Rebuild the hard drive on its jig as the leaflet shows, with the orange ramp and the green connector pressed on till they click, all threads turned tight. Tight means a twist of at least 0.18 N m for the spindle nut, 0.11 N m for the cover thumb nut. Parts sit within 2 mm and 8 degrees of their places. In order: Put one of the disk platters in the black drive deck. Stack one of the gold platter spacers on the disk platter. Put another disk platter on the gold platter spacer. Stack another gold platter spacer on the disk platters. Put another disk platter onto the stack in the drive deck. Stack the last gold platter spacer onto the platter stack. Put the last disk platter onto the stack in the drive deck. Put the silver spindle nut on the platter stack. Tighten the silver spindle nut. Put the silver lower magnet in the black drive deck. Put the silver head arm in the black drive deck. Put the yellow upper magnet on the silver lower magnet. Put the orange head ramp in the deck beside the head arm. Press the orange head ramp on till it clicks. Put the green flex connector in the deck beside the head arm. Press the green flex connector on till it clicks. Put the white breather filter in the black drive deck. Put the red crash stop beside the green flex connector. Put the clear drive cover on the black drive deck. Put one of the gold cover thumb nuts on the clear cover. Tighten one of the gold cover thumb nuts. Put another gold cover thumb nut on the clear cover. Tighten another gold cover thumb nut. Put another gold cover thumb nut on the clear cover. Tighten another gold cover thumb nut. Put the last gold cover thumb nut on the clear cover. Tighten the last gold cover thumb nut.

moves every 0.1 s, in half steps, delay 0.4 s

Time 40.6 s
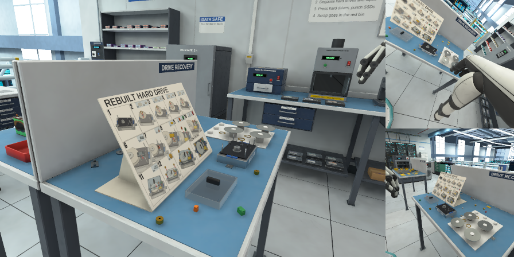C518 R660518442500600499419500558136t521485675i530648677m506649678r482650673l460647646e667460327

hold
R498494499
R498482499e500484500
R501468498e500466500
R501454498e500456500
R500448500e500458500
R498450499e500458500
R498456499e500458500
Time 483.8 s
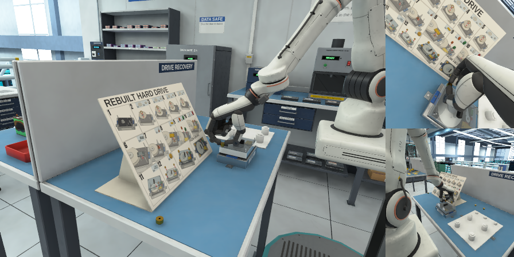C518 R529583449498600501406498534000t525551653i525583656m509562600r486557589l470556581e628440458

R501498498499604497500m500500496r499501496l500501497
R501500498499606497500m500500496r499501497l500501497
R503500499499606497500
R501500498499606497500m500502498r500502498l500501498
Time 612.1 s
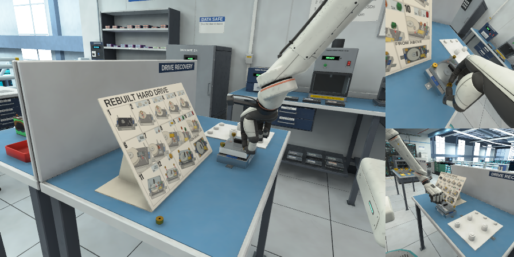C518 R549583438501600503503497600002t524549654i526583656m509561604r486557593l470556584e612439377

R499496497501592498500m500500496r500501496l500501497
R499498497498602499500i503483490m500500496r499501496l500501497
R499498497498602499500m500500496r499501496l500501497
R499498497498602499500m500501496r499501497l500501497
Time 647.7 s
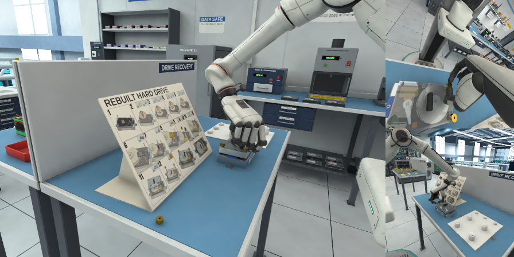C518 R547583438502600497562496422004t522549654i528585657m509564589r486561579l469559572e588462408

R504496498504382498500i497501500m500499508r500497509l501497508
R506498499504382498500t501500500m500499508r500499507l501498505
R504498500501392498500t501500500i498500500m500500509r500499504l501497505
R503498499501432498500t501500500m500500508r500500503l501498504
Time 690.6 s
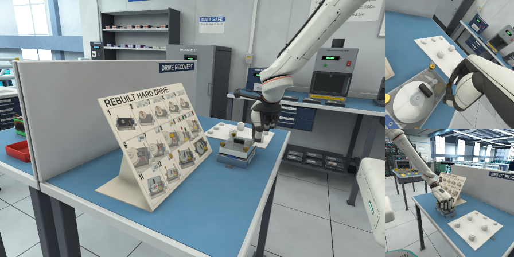C518 R564583467501600503518496598002t524549654i526584656m509562604r486557593l469555584e612441388

R498500499498608499500m500500496r500501496l500501497
R498500499498606499500m500500496r500501496l500501497
R497500501497608501500i502482490m500500496r499501496l500501497
R497500501497608501500m500501496r499501497l500501497
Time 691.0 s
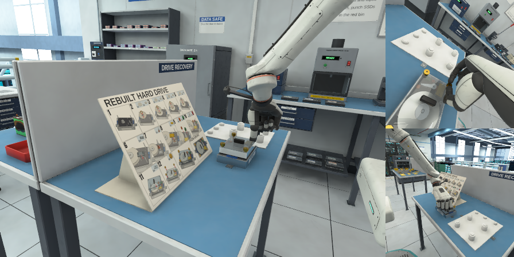C518 R564583467501600503558497581001t524550654i527582656m509562597r486557587l470557579e604445391

R499500502499610502500
R499502502499610502500m500502498r500502498l500501498
R499502502499606502500
R501502503498610503500
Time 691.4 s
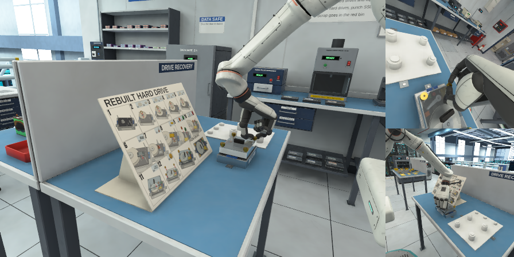C518 R563583467504600501599496515000t524550654i526583657m509561592r486558583l470558575e592456403

R501500503498610503500
R502500504500608504500
R502500504501582503500
R502500501499540502500
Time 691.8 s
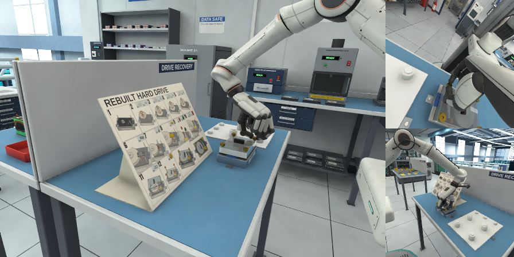C518 R562583466504600499578496438001t526551654i525583656m509563589r486560580l469559572e590468418

hold
R503500499501502503500
hold
hold
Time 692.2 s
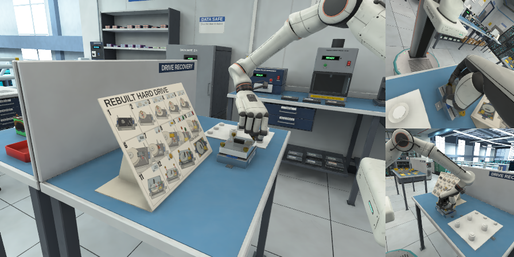C518 R562583467502600497515496401001t526551654i525582656m509564589r486560580l469560572e599469425

R503500499500494500500t501513494i503486493
R503500499500490500500t500505498i501495498
R503500499502480501500t500499500i500501500
R503500499502464501500t500498500
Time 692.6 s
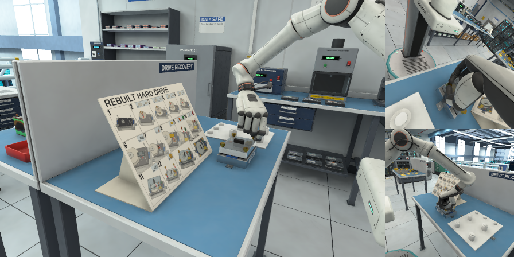C518 R562583467501600496510496401001t526551654i526583656m509564589r486560580l469560572e600468426

R501500498500436500500t500498500i500501500
R500500496500410500500t500497500i500502500
R502498497501398498500i500502499
R502496497502400497500
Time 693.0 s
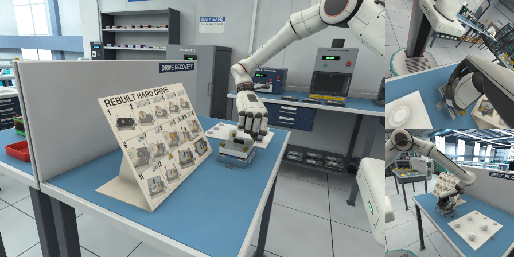C518 R562583467501600497521497402003t526550654i525584657m509564589r486560580l469560572e598469425

R502498497502398497500i500501499m500500502r500499501l500499501
R502498497501398498500t499499500m500499508r500500505l501498505
R504496498501398498500i500501500m500497510r500498505l500498504
R504496498502400497500m500498510r500498510l501498507
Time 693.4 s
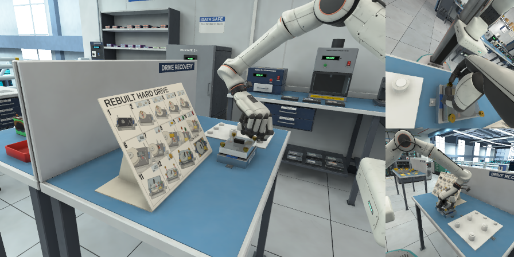C518 R562583467502600497570497429006t526547654i525586657m509564589r486560580l469560572e592468420

R504496498502400497500m500500508l500499505
R503496499503398499500t499500500r500499506l500500504
R503496499502396501500r500500503l500500502
R503498499502398501500m499500502r500500502l501500502
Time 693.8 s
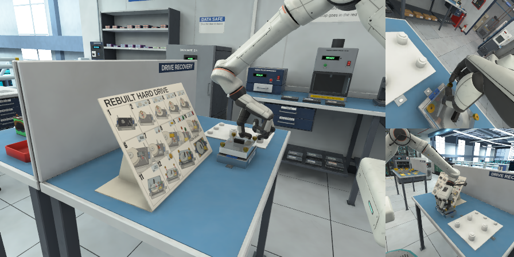C518 R563583467503600499600497498007t525546654i525587656m509562596r486559584l469558576e591459407

R503498499503400499500l501500502
R504496498502408501500r500500501l501500502
R503498495502442501500l500499501
R503498495502480501500l500499501
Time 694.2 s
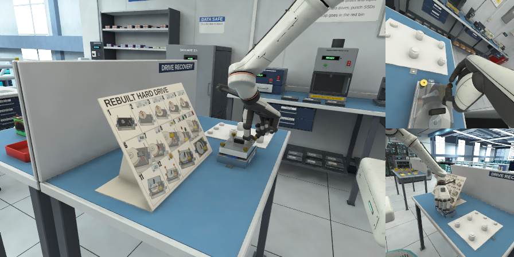C518 R563583467503600501573497568008t525546654i525588656m509562604r486557592l469557581e600448395

hold
hold
hold
Rt500505501i500496501
